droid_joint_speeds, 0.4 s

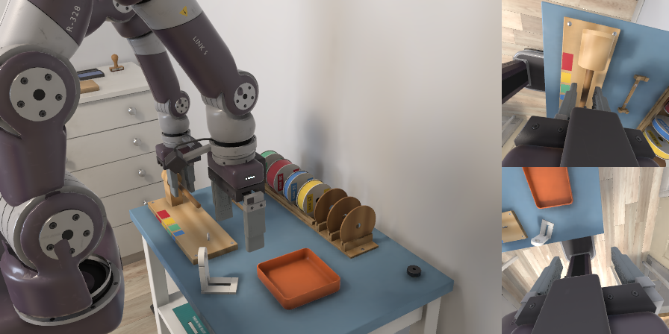R joints -10 2 18 126 0 34 10, 329 -142 243, 0 0 -100, 0 -100 0, 94. L joints 19 32 29 101 0 18 71, 399 306 90, 0 0 -100, 100 1 0, 32. Torso joints 735. Base. Camera 30 -762 681, 42 80 -44, 87 -49 -5

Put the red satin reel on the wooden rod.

[0.00, 0.00, 0.00, 0.00, 0.00, 0.00, 0.00, 0.00, -0.07, -0.15, -0.08, 0.05, 0.00, 0.17, 0.00, 0.66, 0.000, 0.000, 0.000, 0.000]
